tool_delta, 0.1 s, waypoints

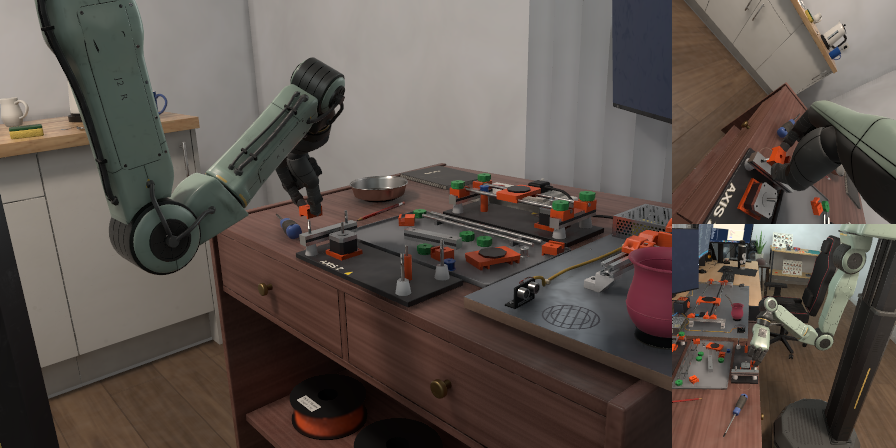R -73 302 1112, 21 97 15, -58 0 81, 12, tips 20 34 148, 21 76 150, 9 54 75, -13 51 67. Base. Camera 412, -2 30 96, 100 6 0

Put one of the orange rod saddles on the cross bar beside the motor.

R502500510500500501488t502516496i503483495m500500500r500499501 B500500501
